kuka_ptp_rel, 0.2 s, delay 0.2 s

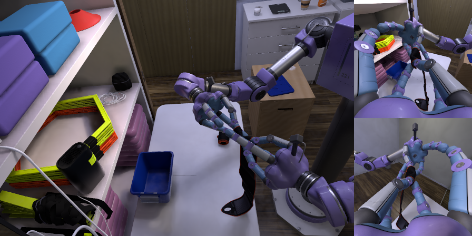R joints 55 10 68 134 -122 112, 707 -89 543, 0 99 -15, 80 -9 -59, 0, tips 0 -10 182, 115 0 177, -2 8 183, -116 0 177. L joints 54 -1 70 121 -116 110, 708 -12 541, 0 -99 -16, -80 -10 59, 0, tips 0 10 180, 115 0 177, 0 -10 180, -116 0 177. Camera 1078 303 1140, -30 -66 -69, -83 54 -15

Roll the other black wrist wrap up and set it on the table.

R: PTP_REL {A1 -2.68, A2 -0.17, A3 -0.27, A4 3.54, A5 4.23, A6 16.81}
L: PTP_REL {A1 -3.23, A2 -0.13, A3 0.71, A4 3.26, A5 4.81, A6 16.91}
